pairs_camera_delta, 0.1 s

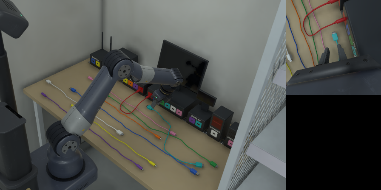R 64 44 1747, -34 55 76, 69 -40 60, 28. Base. Camera 1969, 8 -79 -61

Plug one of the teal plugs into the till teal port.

position x=-4 y=-1 z=+10 rotation rx=+1.5 ry=+0.1 rz=-1.6 | base forward=+0 left=+0 turn_left=+0.0
